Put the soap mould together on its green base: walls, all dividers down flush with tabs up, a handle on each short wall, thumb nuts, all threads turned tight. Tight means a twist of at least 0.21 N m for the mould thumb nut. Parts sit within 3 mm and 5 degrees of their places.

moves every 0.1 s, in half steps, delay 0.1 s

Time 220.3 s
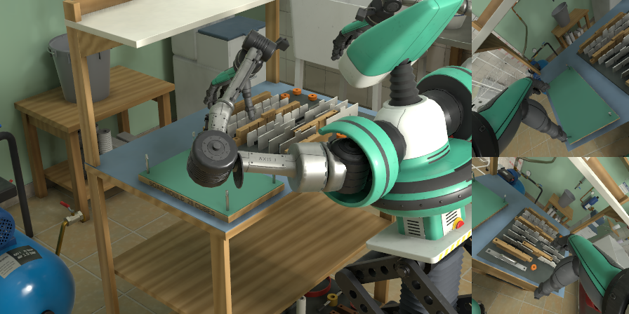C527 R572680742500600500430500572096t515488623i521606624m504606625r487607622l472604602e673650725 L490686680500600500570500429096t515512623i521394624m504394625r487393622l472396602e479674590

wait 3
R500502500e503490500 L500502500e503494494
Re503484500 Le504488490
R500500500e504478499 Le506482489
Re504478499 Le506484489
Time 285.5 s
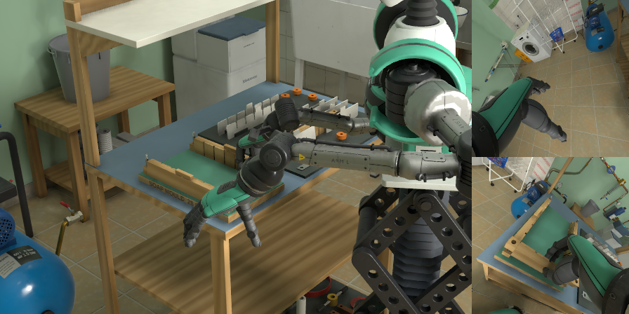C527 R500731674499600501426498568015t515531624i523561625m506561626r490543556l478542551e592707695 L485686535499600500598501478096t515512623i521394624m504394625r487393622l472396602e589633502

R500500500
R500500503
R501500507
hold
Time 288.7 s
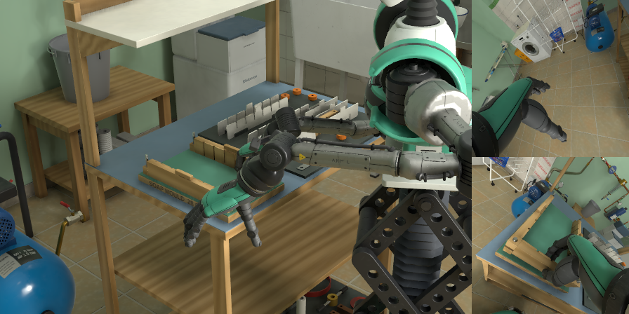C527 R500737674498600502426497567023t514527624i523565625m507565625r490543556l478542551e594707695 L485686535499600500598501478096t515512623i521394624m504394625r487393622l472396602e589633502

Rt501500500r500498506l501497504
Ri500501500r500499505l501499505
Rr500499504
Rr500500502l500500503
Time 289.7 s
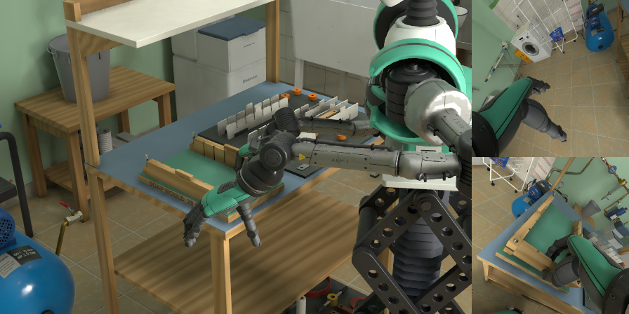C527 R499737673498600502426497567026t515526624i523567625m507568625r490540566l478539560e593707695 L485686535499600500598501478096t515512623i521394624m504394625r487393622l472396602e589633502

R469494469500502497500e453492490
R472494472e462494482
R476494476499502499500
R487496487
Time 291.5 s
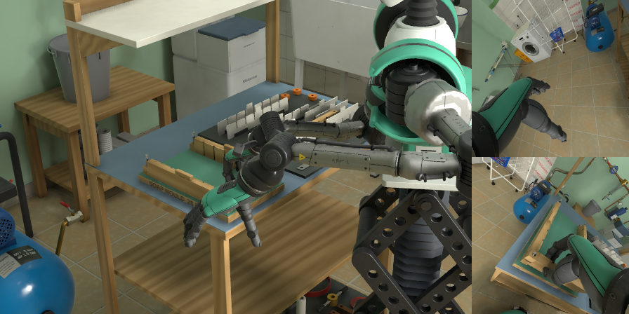C527 R492735665500600502427499569014t515531624i523561625m507561625r490540563l479539557e581705691 L485686535499600500598501478096t515512623i521394624m504394625r487393622l472396602e589633502

Rr500500497l500500498
Rt502525491r500500497l500500498
hold
Rr500501497l500501498
hold
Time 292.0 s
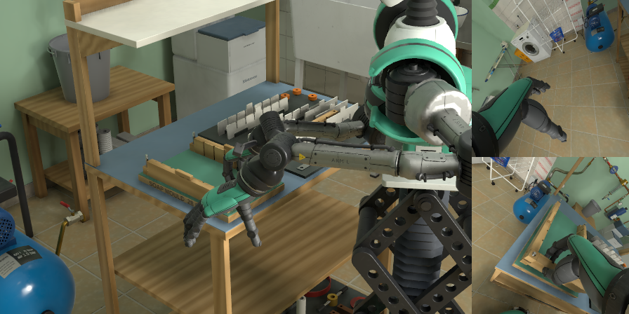C527 R492735665500600502427499569014t515531624i524560625m507560625r490540559l479539554e581705691 L485686535499600500598501478096t515512623i521394624m504394625r487393622l472396602e589633502

hold
R500500503t503525491r500501499l500501498
hold
R500502503
R501504499m498488494r500502499l500501500
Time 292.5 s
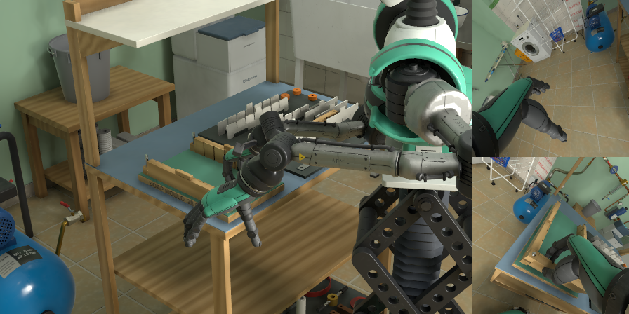C527 R492735665500600502427499569014t516531624i524560625m507560625r490541557l478541551e581705691 L485686535499600500598501478096t515512623i521394624m504394625r487393622l472396602e589633502

R501504496
hold
R501502499
R501502501
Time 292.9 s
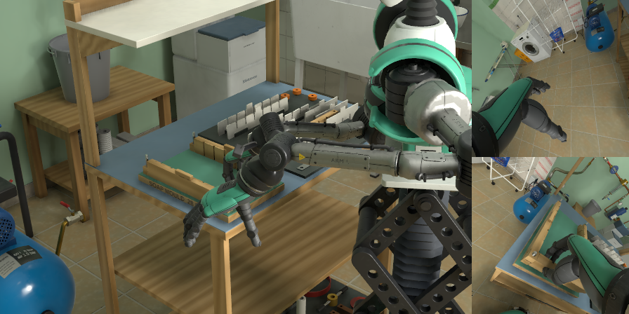C527 R492736665500600502427499569014t515531624i524560625m506561625r490543556l478542551e582705691 L485686535499600500598501478096t515512623i521394624m504394625r487393622l472396602e589633502

R500502503
R500502506
R500502503
R500502500
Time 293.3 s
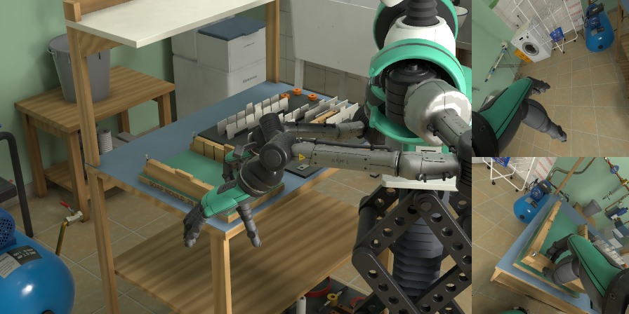C527 R492737665500600502427499568014t515531624i524560625m506560625r490543556l478542551e582706691 L485687535499600500598501478096t515512623i521394624m504394625r487393622l472396602e589633502

R500502497
R501502496
R501500499
R501500501
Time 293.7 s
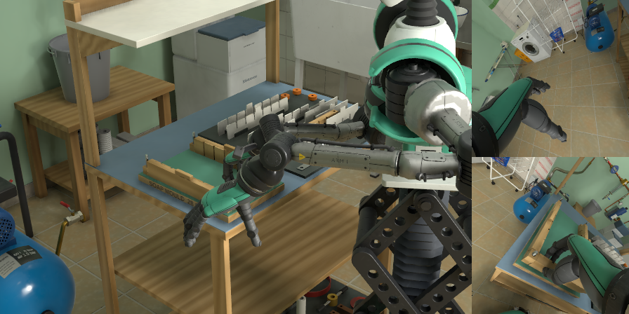C527 R492737665500600502427499569014t515531624i524561625m506561625r490543556l478542551e582706691 L485686535499600500598501478096t515512623i521394624m504394625r487393622l472396602e589633502

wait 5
Rt501513496i499494498m500494497
Rt499500500i500499500m500499500
Rt500499500i500501500m500501500
Rt500499500i500502500m500501500
Rt500499500i500502500m500502500
Rt500498500i500503500m500503500
Rt500496500i500504500m500505500r500499504l501498502
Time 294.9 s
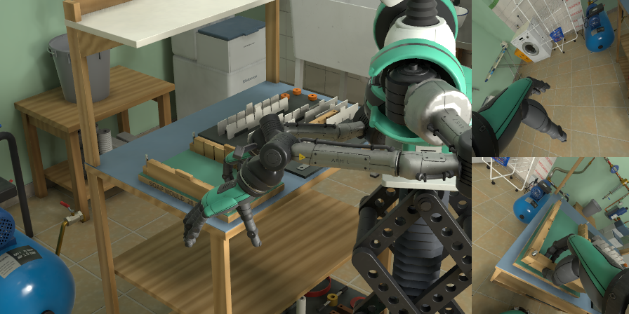C527 R492737665500600502427499569020t515529624i524563626m506563625r490543556l478542551e582706691 L485686535499600500598501478096t515512623i521394624m504394625r487393622l472396602e589633502

Rt500498500l500499503
Rm500502500r500498507l501498505
Rl500499504
Rr499500503l500500502
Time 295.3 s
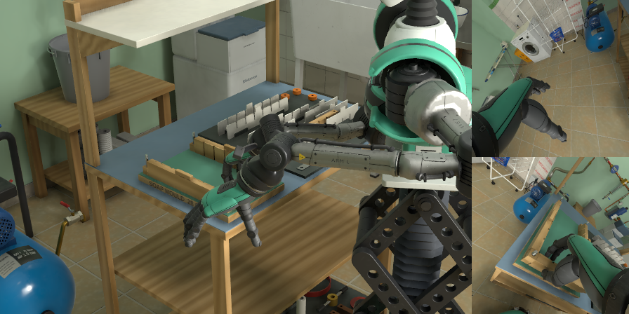C527 R492737665500600502427499569026t515526624i524567626m506568625r490541562l478540555e582706691 L485686535499600500598501478096t515512623i521394624m504394625r487393622l472396602e589633502

Rr500500502l500500502
Rr500500502
hold
Rr500499501l501500501
R500488500
R500468500l500500501
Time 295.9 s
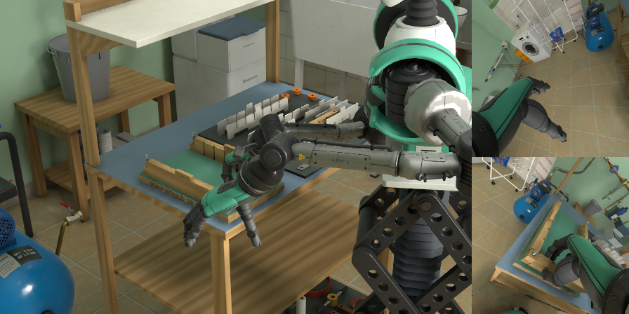C527 R492737665500600502427499569026t515526624i524567626m506568625r490540566l479540558e582706691 L485686535499600500598501478096t515512623i521394624m504394625r487393622l472396602e589633502

R503450506
R510444518
R520452537
R530468552
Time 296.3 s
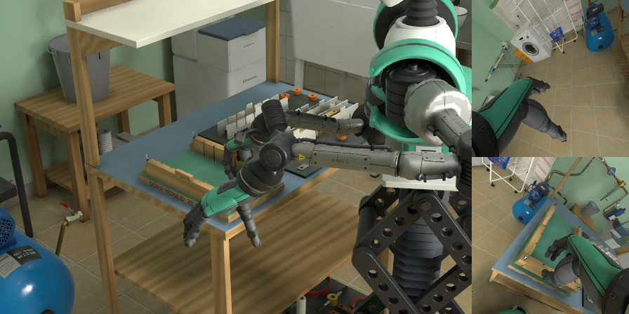C527 R493727668500600502427499569026t515526624i524567626m506568625r490540566l478540559e581705692 L485687535499600500598501478096t515512623i521394624m504394625r487393622l472396602e589633502

R540482568e540500551
R548486585e554496562
R553486595e565490565
R555486597e571484562
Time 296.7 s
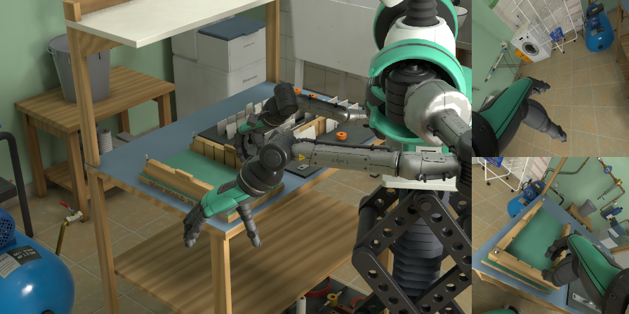C527 R502723683500600501427499569026t515526624i524567626m506568625r490540566l478540559e589705701 L485687535499600500598501478096t515512623i521394624m504394625r487393622l472396602e589633502

R555488597
R555488597
R554490596
R554494596
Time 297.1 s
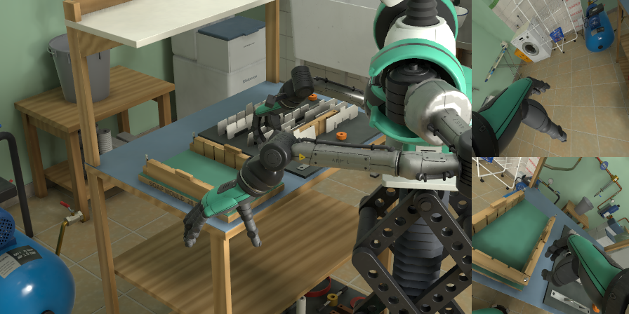C527 R513721703500600501427499569026t515526624i524567626m506568625r490540566l478540559e605701714 L485686535499600500598501478096t515512623i521394624m504394625r487393622l472396602e589633502

R555498597
R555500597
R554502596e581454521
R554504596e576456511
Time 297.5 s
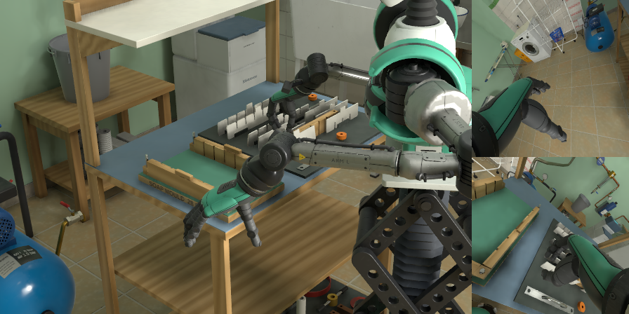C527 R524720723500600501427499569026t515526624i524567626m506568625r490540566l478540559e622693721 L485686535499600500598501478096t515512623i521394624m504394625r487393622l472396602e589633502

R555506597e569460498
R555510597e561466490
R554514596e552470487
R554516596
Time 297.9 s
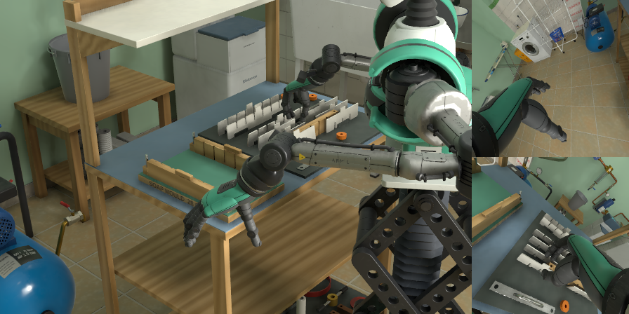C527 R536722743500600501427500569026t515526624i524567626m506568625r490540566l478540559e637684722 L485686535499600500598501478096t515512623i521394624m504394625r487393622l472396602e589633502

R554514596500502500500
R554514596
R548516588
R540514573
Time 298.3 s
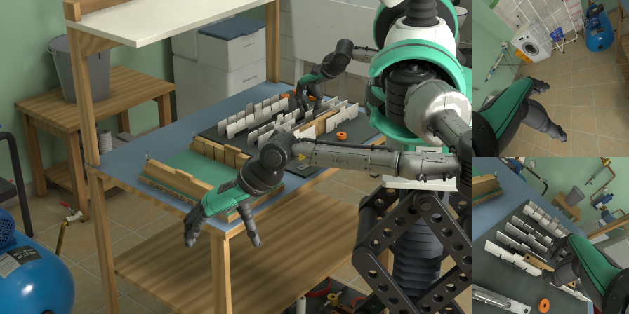C527 R547725763501600500428500569026t515526624i524567626m506568625r490540566l478540559e645680719 L485686535499600500598501478096t515512623i521394624m504394625r487393622l472396602e589633502

R528518551e507486504
R517526531
R509526514
R503514506
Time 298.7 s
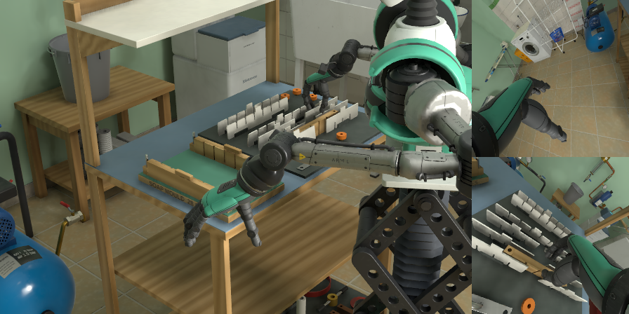C527 R553730773501600500428500569026t515526624i524567626m506568625r490540566l478540559e646677720 L485686535499600500598501478096t515512623i521394624m504394625r487393622l472396602e589633502

hold
hold
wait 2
R500522497
R499542496
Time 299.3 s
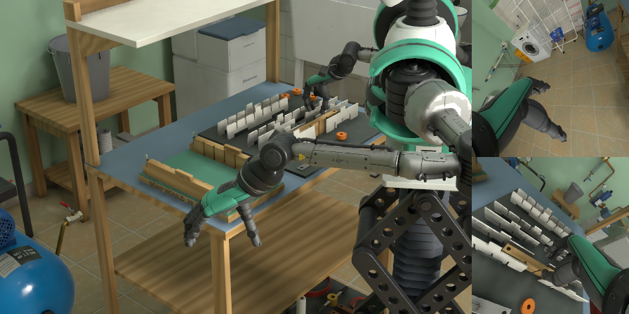C527 R553731773501600501428500569026t515526624i524567626m506568625r490540566l478540559e646677719 L485686535499600500598501478096t515512623i521394624m504394625r487393622l472396602e589633502

R500548497499500499500
R500538500
R500524500
hold
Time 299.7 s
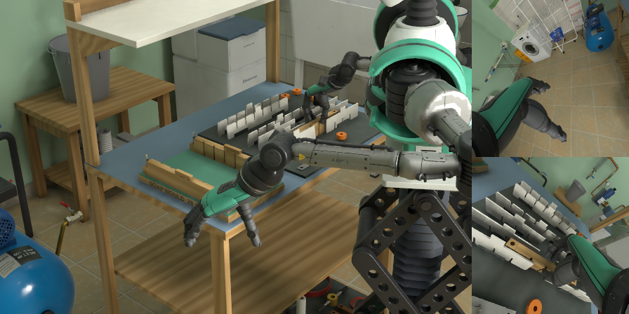C527 R553739772502600500428501569026t515526624i524567626m506568625r490540566l478540559e645680718 L485686535499600500598501478096t515512623i521394624m504394625r487393622l472396602e589633502

hold
hold
Rt500505500i499494500m500495500
hold
Rt500505500i500494500m500495500
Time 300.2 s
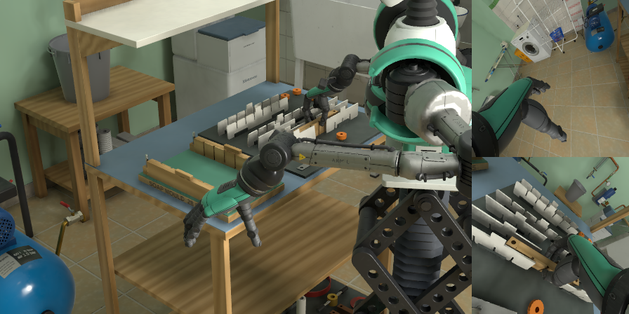C527 R553741772501600500428501569024t515527624i524566626m506566625r490540566l478540559e645680718 L485686535499600500598501478096t515512623i521394624m504394625r487393622l472396602e589633502

Rt500502500i500499500m500495500
Ri500498499m500499499
R500500500t501509497i499495498m500497498r500500499l501500499
Rt502515495i499492497m500495497r500500497l501500498
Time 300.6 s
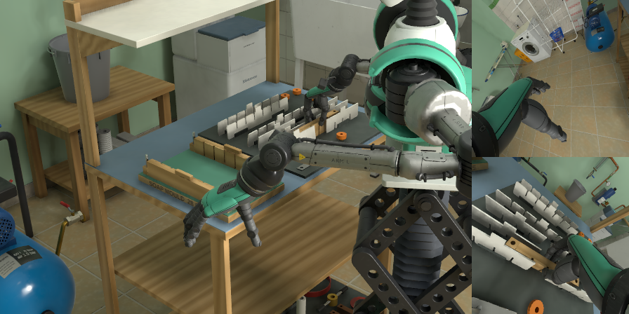C527 R553740772501600500428501569018t515529625i524562626m506562626r490540566l478540559e645680718 L485686535499600500598501478096t515512623i521394624m504394625r487393622l472396602e589633502

Rt502518494i499491497m500492497l501500497
R500492500r500500497
R500482500r500500497l500500498
R500468500i498491497r500500497l500500498
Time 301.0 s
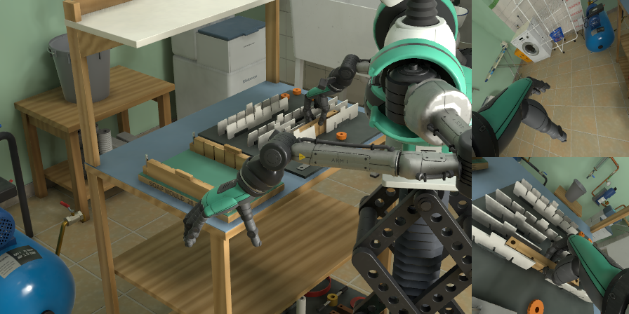C527 R553740772502600500428501569015t515532624i524561625m507562625r490540563l479540556e645680718 L485686535499600500598501478096t515512623i521394624m504394625r487393622l472396602e589633502

R500456500r500500497l500500498
R499454499
R500460500r500501497l500501498
R500474500
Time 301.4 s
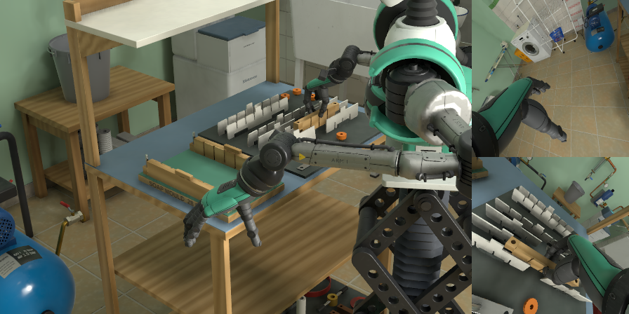C527 R553733773501600500428501569015t515532624i524561625m507562625r490540559l479540554e646678719 L485686535499600500598501478096t515512623i521394624m504394625r487393622l472396602e589633502

R500488500
Rr499501499l500501498
hold
hold
Rr500502499
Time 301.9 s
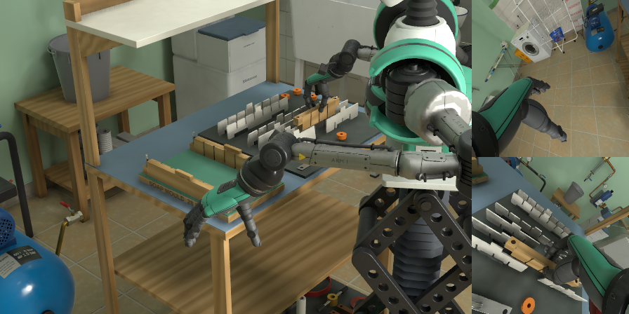C527 R553729772501600500428501569015t515532624i524561625m507562625r490541557l478542551e646678719 L485686535499600500598501478096t515512623i521394624m504394625r487393622l472396602e589633502

R500494500
R500476500
R499456499
R484446493e496488518
R466446486e485490530
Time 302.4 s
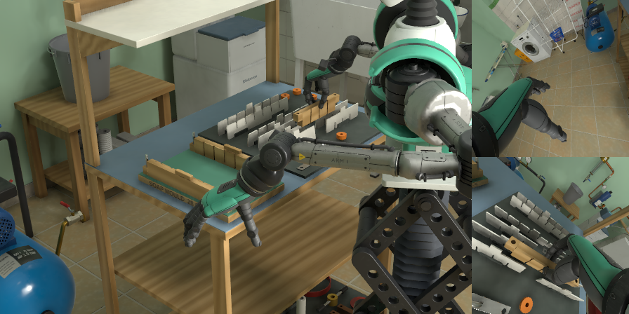C527 R553725772501600500428501569015t515532624i524561625m507562625r490543556l478542551e647677720 L485686535499600500598501478096t515512623i521394624m504394625r487393622l472396602e589633502

R443462478
R426482469
R407492461500498500500
R394494456
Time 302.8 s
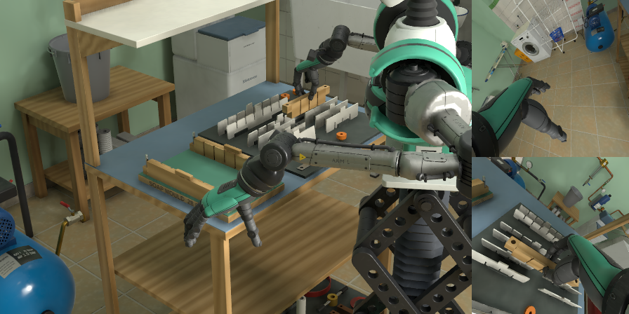C527 R542717768501600500428501569015t515532624i524561625m507562625r490543556l478542551e640676727 L485686535499600500598501478096t515512623i521394624m504394625r487393622l472396602e589633502

R390494455
R390492455
R391494456500500500500
R391494456
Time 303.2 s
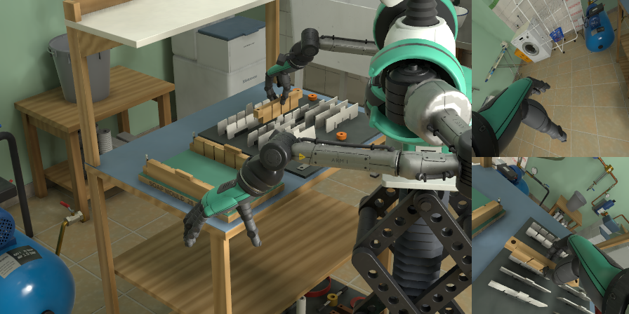C527 R520717759502600500427501569015t515532624i524561625m507562625r490543556l478542551e622675739 L485686535499600499598501478096t515512623i521394624m504394625r487393622l472396602e589633502

R391496456
R388498454
R387500452
R388500451
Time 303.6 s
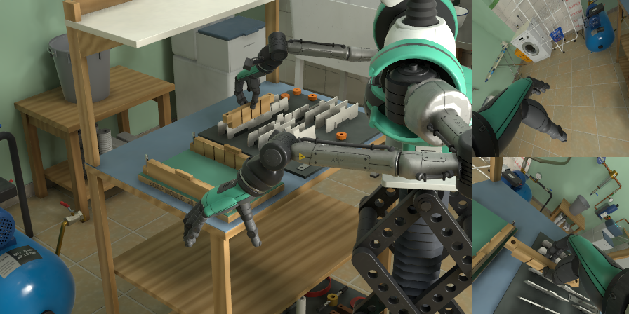C527 R497716751502600501428501569015t515532624i524561625m507562625r490543556l478542551e599678741 L485686535499600499598501478096t515512623i521394624m504394625r487393622l472396602e589633502

R388500451
R387502449
R387504449500498503500
R388504451
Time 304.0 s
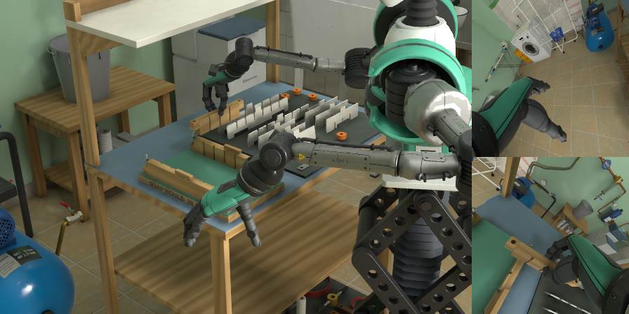C527 R474717741502600501428501569015t515532624i524561625m507562625r490543556l478542551e575683732 L485686535499600499598501478096t515512623i521394624m504394625r487393622l472396602e589633502

R391504451
R397506454
R414516459
R433526468
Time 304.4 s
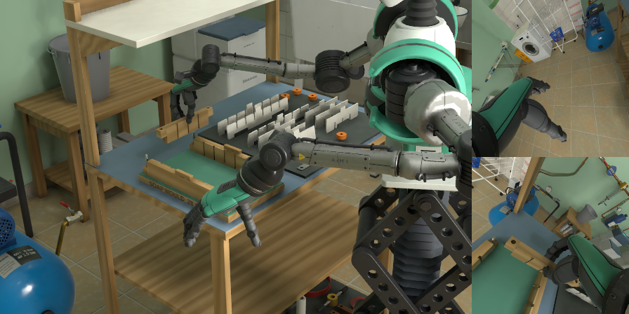C527 R452718732502600501427501569015t515532624i524561625m507562625r490543556l478542551e554679719 L485686535499600499598501478096t515512623i521394624m504394625r487393622l472396602e589633502

R460538480499498501500
R482542487
R496532493
R499514496
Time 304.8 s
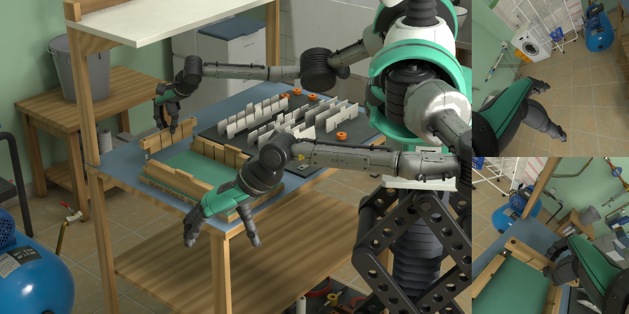C527 R443724728502600501427501568015t515532624i524561625m507562625r490543556l478542551e546675712 L485687535499600500598501478096t515512623i521394624m504394625r487393622l472396602e589633502

hold
hold
hold
hold
hold
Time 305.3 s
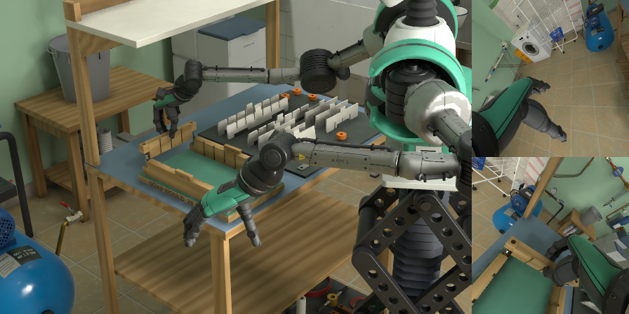C527 R442726728501600501427501568015t515532624i524561625m507562625r490543556l478542551e545675711 L485686535499600500598501478096t515512623i521394624m504394625r487393622l472396602e589633502

R507498493501500501500
R511498489
R510502493
R504504499
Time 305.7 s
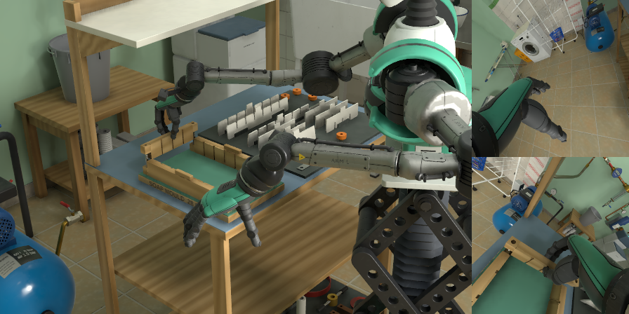C527 R444726726501600501427500568015t515532624i524561625m507562625r490543556l478542551e547677711 L485686535499600500598501478096t515512623i521394624m504394625r487393622l472396602e589633502

R500506500
R500506500
R500506500
R500508500
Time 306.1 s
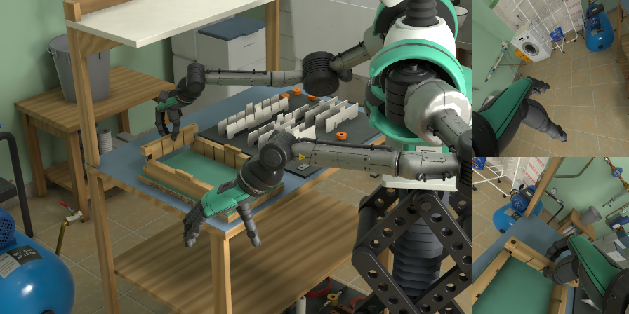C527 R444728726501600501427500568015t515532624i524561625m507562625r490543556l478542551e547677711 L485686535499600500598501478096t515512623i521394624m504394625r487393622l472396602e589633502

R500506500
R500504500
hold
R501502499
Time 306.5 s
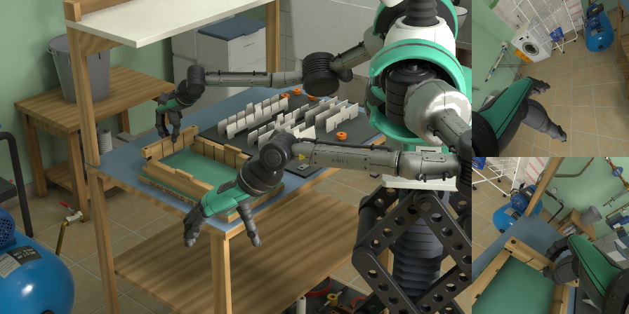C527 R444729727501600501427500568015t515532624i524561625m507562625r490543556l478542551e547677711 L485686535499600500598501478096t515512623i521394624m504394625r487393622l472396602e589633502

hold
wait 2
R500500500499500501500
R501502501
R501504499
